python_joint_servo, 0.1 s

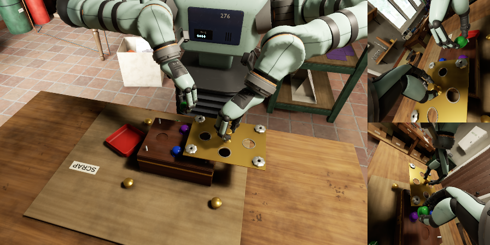R joints 101 51 -69 106 102 -73 55, 504 -4 167, 0 0 -100, 68 73 0, 17, tips 12 23 104, 20 53 105, 5 53 105. L joints 113 66 -94 103 108 -52 40, 555 114 152, -1 -2 -100, -79 61 0, 12, tips 13 -28 104, 19 -54 105, 3 -51 103. Torso joints 212. Base. Camera 947 119 558, -68 -20 -70, -26 97 -2
right.servo_j([1.761, 0.897, -1.209, 1.854, 1.785, -1.282, 0.964])
right.gripper.move(0.017)
right.move_thumb(0.012, 0.023, 0.104)
right.move_index(0.020, 0.053, 0.105)
right.move_middle(0.005, 0.053, 0.105)
left.servo_j([1.968, 1.155, -1.646, 1.806, 1.881, -0.908, 0.707])
left.gripper.move(0.012)
left.move_thumb(0.013, -0.028, 0.104)
left.move_index(0.019, -0.054, 0.105)
left.move_middle(0.003, -0.051, 0.103)
torso.move(0.212)
base.move(0.000, 0.000, 0.000)

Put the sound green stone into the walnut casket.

right.servo_j([1.724, 0.933, -1.240, 1.809, 1.705, -1.274, 1.032])
right.gripper.move(0.002)
right.move_thumb(0.013, 0.036, 0.101)
right.move_index(0.019, 0.046, 0.104)
right.move_middle(0.005, 0.048, 0.103)
left.servo_j([1.972, 1.159, -1.644, 1.809, 1.885, -0.912, 0.708])
left.gripper.move(0.000)
left.move_thumb(0.014, -0.044, 0.098)
left.move_index(0.018, -0.045, 0.102)
left.move_middle(0.003, -0.044, 0.100)
